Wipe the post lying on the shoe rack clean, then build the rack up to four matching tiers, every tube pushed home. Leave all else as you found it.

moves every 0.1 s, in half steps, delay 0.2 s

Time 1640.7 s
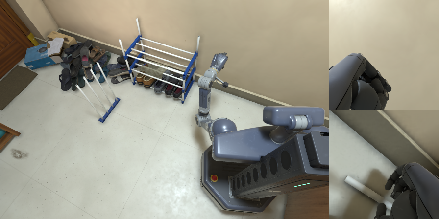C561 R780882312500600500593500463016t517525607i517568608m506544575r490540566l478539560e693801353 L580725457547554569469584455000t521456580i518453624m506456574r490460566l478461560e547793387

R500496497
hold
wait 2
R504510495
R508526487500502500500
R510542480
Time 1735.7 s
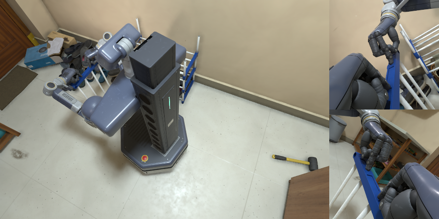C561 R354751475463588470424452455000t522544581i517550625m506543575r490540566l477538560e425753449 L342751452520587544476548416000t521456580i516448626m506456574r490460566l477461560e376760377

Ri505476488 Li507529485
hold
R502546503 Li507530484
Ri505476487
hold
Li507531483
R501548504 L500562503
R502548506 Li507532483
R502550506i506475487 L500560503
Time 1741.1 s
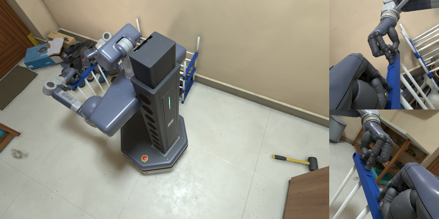C561 R354750475463588470424452455000t522544581i517549625m506543575r490540566l477538560e425753449 L341750453520588544476548416000t521456580i517451625m506456574r490460566l477461560e375760377

L497552500
R504558505
Ri506474486 L497552500
R501560504i506473486 L497550500
Ri506472485
Li506527484
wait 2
R501546504 L499544498i506526485
R499534506 L500538500
R498526504i506472485 L500530500
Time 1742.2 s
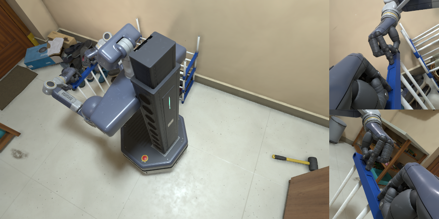C561 R354751475462587469425452455000t522544581i517550625m506543575r490540566l477538560e425753449 L341750453520588543476547415000t521456580i517453624m506456574r490460566l477461560e375760378

R500518503 L500520500
R501512502 L499514498i506524486
R500506500i505478486 L500508497i505521487
R502500499 L500502497i505518487
R503494500i504485490 L502494499t500499500i504514490
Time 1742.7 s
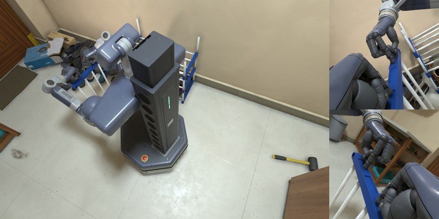C561 R353750475465589469423455455000t521543581i519539621m506543575r490540566l477538560e424752449 L341749454521589541476545414000t521456580i519463620m506456574r490460566l477461560e374759378

R503486500i503490493 L502486499i503510493
R503482498i499504503 L502482499i499494504
R503488498i498508505 L502490499i498491506
Ri498508504 Li498490506
Ri499505502 Li498492504
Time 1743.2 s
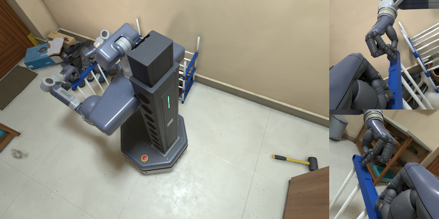C561 R353747475467589470422456455000t521542581i520533618m506543575r490540566l477538560e423751450 L341747453521590539476543413000t521457581i520468617m506456574r490460566l477461560e373758379

R500502500 Li499495502
hold
Ri500502501 Li499497501
R502502499 L503502500
R502504499 L503504500
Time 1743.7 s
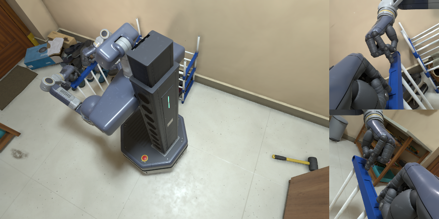C561 R353746475467589470422456455000t521543581i518544623m506543575r490540566l477538560e423751450 L341746453521590539476543413000t521456580i518454624m506456574r490460566l477461560e373757379

Ri499502501 Li500499500
Ri499502501
hold
hold
Li500498501
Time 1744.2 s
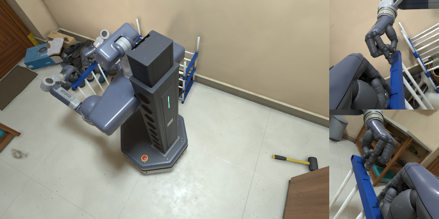C561 R353747475467589470422456455000t521544581i517547624m506543575r490540566l477538560e423751450 L341747453521590539476544413000t521456580i518454624m506456574r490460566l477461560e373758379

hold
R498504501 L504504502
R492508503 L508508504
R492510503 L508512504
R497508502 L504512502
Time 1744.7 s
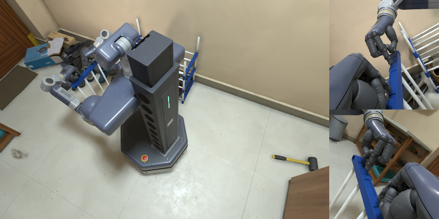C561 R353747475467589470422456455000t522544581i517548624m506543575r490540566l477538560e423751450 L342747454521590539476544413000t521456580i518453624m506456574r490460566l477461560e373758379

R500506500 L502510499
L502508499
R502502499 L502508499
L502508499i499500500
L500512497
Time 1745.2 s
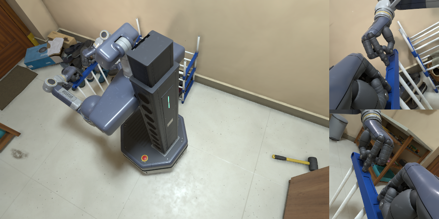C561 R352749476467589470422456455000t522544581i517548624m506543575r490540566l477538560e423751450 L342750454521590539476544413000t521456580i518452625m506456574r490460566l477461560e375759378

L502514496
L503516498
hold
Li500503499
hold
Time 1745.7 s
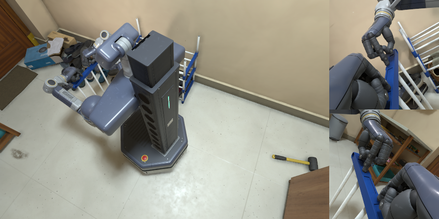C561 R352749476467589470422456455000t522544581i517548624m506543575r490540566l477538560e424751450 L343750454521589540476545414000t521456580i517450625m506456574r490460566l477461560e375760378

hold
Li500504499
R500498500
Li501504499
R500498500
Li500504499
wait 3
L502520499
L500524497
L500528497
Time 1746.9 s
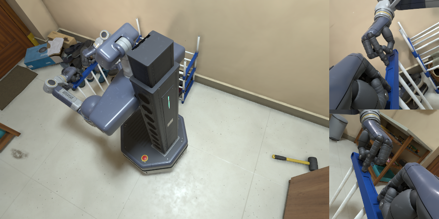C561 R352749476467589470422456455000t522544581i517548624m506543575r490540566l477538560e423751450 L343750454521589540476545414000t521456580i517452625m506456574r490460566l477461560e375760378

L502534496i500503499
L502538496i501505498
L503542498
L503548498
L503552498i501508497
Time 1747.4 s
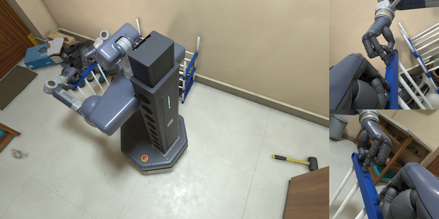C561 R352749476467589470422456455000t522544581i517548624m506543575r490540566l477538560e423751450 L342750453520588542476546415000t521456580i517449625m506456574r490460566l477461560e375760377

Li501509497
hold
Li502510496
Li502512496
Li502513495
R498500501 L504542502
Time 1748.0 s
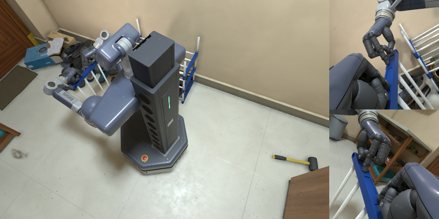C561 R352749476467589470422456455000t522544581i517548624m506543575r490540566l477538560e423751450 L342751453520588543476547415000t521456580i516447626m506456574r490460566l477461560e376760377

R498498501 L504532505i503515494
R498496501 L503524508i502513495
R500494500 L505514506i502513495
R502492499 L504506505i502512495
R502492499 L502496503
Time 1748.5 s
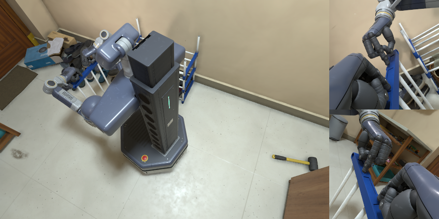C561 R352749476467589470422456455000t522544581i517548624m506543575r490540566l477538560e423751450 L342750454521589542476546414000t521456580i517450625m506456574r490460566l477461560e375760378

R500492500 L503488500i502510496
R502492499 L502484499i501508496
L502486499i499496502
Li499493504
Li499494503
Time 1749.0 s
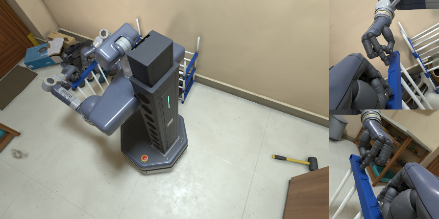C561 R352747476467589470422456455000t522544581i517548624m506543575r490540566l477538560e423750451 L342747454521590539476544413000t521456580i519463620m506456574r490460566l477461560e374758379

Li499495502
Li499498501
Li499498501
L502498499i499498501
hold
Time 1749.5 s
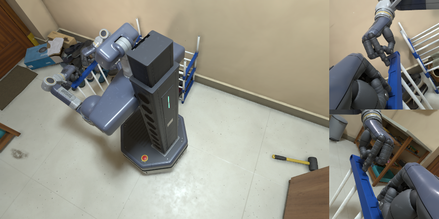C561 R352747476467589470422456455000t522544581i517548624m506543575r490540566l477538560e423750451 L342747454521590539476543413000t521456580i518453624m506456574r490460566l477461560e373758379

hold
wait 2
R503500498 L504498499 B501499501
R508498497500502500500 L508498497500502500500 B503498503
R511498494e500502490 L509500496 B504497505
R512500493500502500500 L509502496500502500500 B506495506
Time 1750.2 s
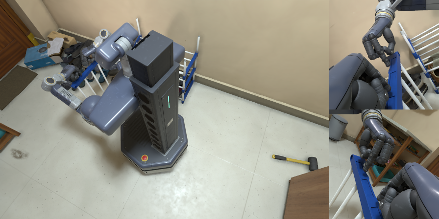C561 R352747476467589470422456455000t522544581i517548624m506543575r490540566l477538560e423750451 L343747454521590539476544413000t521456580i517452625m506456574r490460566l477461560e373758379

R515500494500502500500 L512500493500504500500 B507494507
R518500494500504500500 L515500494500504500500 B508494508
R520500490500504500500 L517498492500504500500 B509493509
R520498487500504500500 L518498491500504500500 B510492510
R522500489500504500500 L520500490500504500500 B511492511
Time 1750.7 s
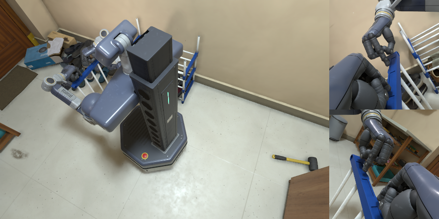C561 R352747476467589470422456455000t522544581i517548624m506543575r490540566l477538560e421752451 L343747454521590539476544413000t521456580i517452625m506456574r490460566l477461560e374759381

R523500487500504500500 L520500490500504500500 B512492512
R525500486500504500500 L519498488500506500500 B513491512
R525500486500504500500 L522498489500506500500 B513490512
R528500487499504498500 L523500490500506500500 B513490513
R528498487500504500500 L523500490 B513491513
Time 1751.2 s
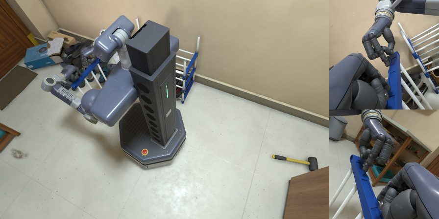C561 R352747475467589470422456455000t522544581i517548624m506543575r490540566l477538560e420756454 L342747454521590539476544413000t521456580i517452625m506456574r490460566l477461560e373761383

R525498486500506500500 L520498487500504500500 B512491512
R525500486 L520500487500506500500 B512491512
R525500486500504500500 L522500489500506500500 B512491512
R522500489500504500500 L518500491500504500500 B511492511
R520500490500504500500 L518498491500504500500 B510492510
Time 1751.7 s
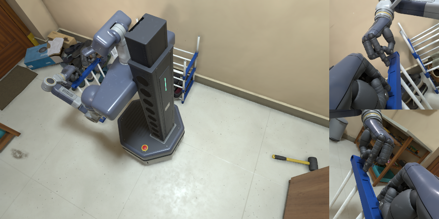C561 R352747475467589470422456455000t522544581i517548624m506543575r490540566l477538560e420761457 L343747454521590539476544413000t521456580i517452625m506456574r490460566l477461560e373762386

R520498490500504500500 L517498490500504500500 B509493509
R518498491 L514500492500504500500 B509494509
R514500492500502500500 L511500494 B508495507
R510500493500502500500 L509498496500502500500 B506495506
R511500494 L509498496 B504496504
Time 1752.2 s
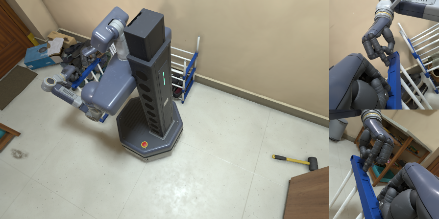C561 R352747475467589470422456455000t522544581i517548624m506543575r490540566l477538560e420764460 L342747453521590539476544413000t521456580i517452625m506456574r490460566l477461560e373764388

R509498496e500500493 L508498497500502500500 B503498503
R504498499500502500500
hold
hold
R502500499
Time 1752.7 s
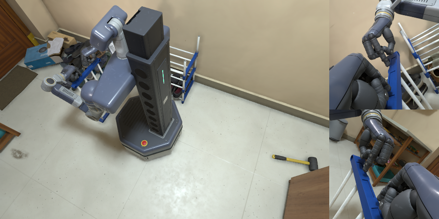C561 R352747475467589470422456455000t522544581i517548624m506543575r490540566l477538560e419764461 L342747453521590539476544413000t521456580i517452625m506456574r490460566l477461560e373764390

hold
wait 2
R503504498 L498504504
R506508495 L496510508
R506510498 L496510505
R503510500 L500508500
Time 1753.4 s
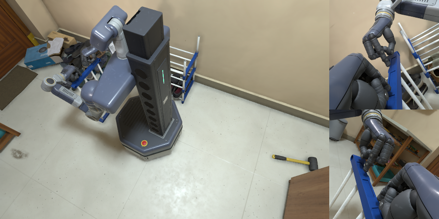C561 R352747475467590470422456455000t522544581i517548624m506543575r490540566l477538560e420765460 L342747454521590539476544413000t521456580i517452625m506456574r490460566l477461560e373764390

R500506500 L502506499
R502504499 L500504500
R502504499 L500504500
R503504500 L502504499
Li500501500
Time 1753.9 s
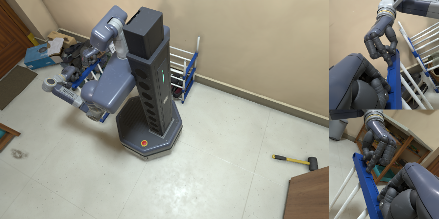C561 R353750475467589470422456455000t522544581i517548624m506543575r490540566l477538560e423766460 L342750455521590539476544413000t521456580i517452625m506456574r490460566l477461560e374765389

Ri500499500 Li500502499
R500500500 Li500501500
Ri500499500
hold
R503504500 L502504499
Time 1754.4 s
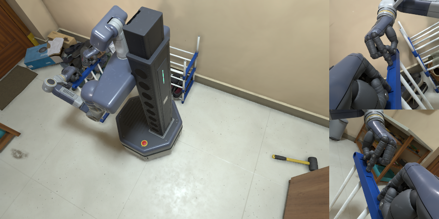C561 R353750475467589470422456455000t522544581i517547624m506543575r490540566l477538560e423766460 L342750455521589539476544413000t521456580i517453624m506456574r490460566l477461560e374765389

R503508500 L502508499
R504510502 L500510497
R502514503 L500514497
R501516502 L502516499
R501520502 L502520499
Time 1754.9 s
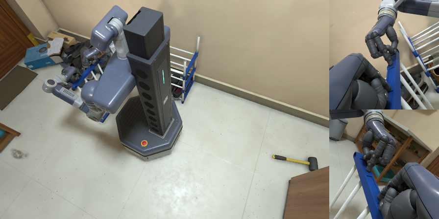C561 R353750475466589470422455455000t522544581i517550625m506543575r490540566l477538560e424767460 L341750454521589540476544414000t521456580i517451625m506456574r490460566l477461560e374765389

R501524502i501496499 L502522499
R501524502 L502524499
R501522502i501494498 L503522500i501503499
R500520500i501493498 Li501504499
hold
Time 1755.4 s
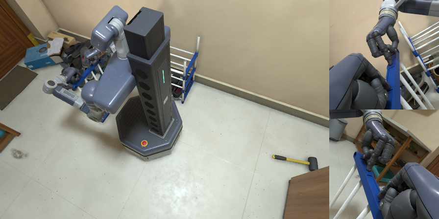C561 R354751475465589470423455456000t522544581i517552626m506543575r490540566l477538560e425767460 L341751454520589541476545414000t521456580i517449625m506456574r490460566l477461560e375765388

Ri501493498 Li500505498
Ri501492497 Li501506498
R500520500 L503520500i501507497
R500522500 L503522500i501509497
R501524502i501494498 L501524502i501510497
R502526503 L501526502i502512496
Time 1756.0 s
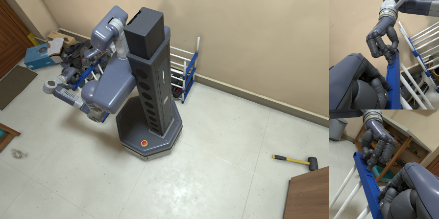C561 R353752475465589470423454456000t522544581i517549625m506543575r490540566l477538560e425767460 L341751454521589541476545414000t521456580i517448626m506456574r490460566l477461560e375766388

R501528502 L501528502i502510497
R501528502 L501528502
R501528502i501492497 L503528500
L503528500i501510497
R500526503
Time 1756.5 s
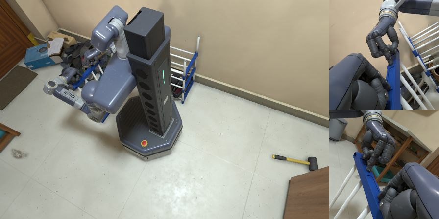C561 R354753475465589470423454455000t522544581i517550625m506543575r490540566l477538560e426768460 L341752454520589541476545414000t521456580i517450625m506456574r490460566l477461560e376766388

hold
Li502511496
Li502512495
hold
R502526503i501492497 L500526500i502513495
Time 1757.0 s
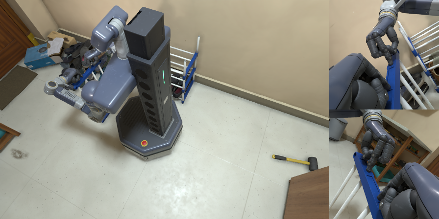C561 R353753475465589470423454455000t522544581i517549625m506543575r490540566l477538560e427768460 L342753454520589541476546414000t521456580i517449626m506456574r490460566l477461560e376766388

R502530503 L500530500i502512495
R502532503 L500532500i502513495
R504534505 L500534500
R504538505 L500538500i502513495
R502540503 L500540500i503514495
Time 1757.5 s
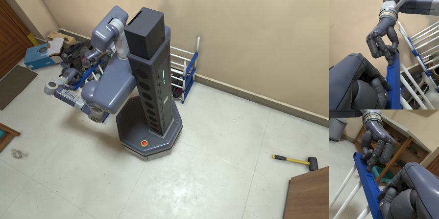C561 R354754475464588470423454456000t522544581i517550625m506543575r490540566l477538560e428768460 L342753453520588542476546415000t521456580i516448626m506456574r490460566l477461560e376766387

R502540503i502490496 L501540502i503515494
Ri502489496 Li503517494
Li502519493
hold
R500540503 Li503520492
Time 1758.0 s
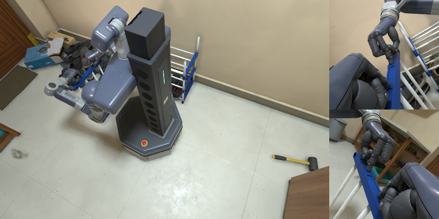C561 R354754475463588470424453456000t522544581i517551625m506543575r490540566l477538560e428769460 L341754453520588543476547415000t521456580i517447626m506456574r490460566l477461560e377766387

R500542503 L500540500
Ri502488495 L500542500
R499544506 L499544498i504519492
R499546506
L499546498
R501548504 Li504521491
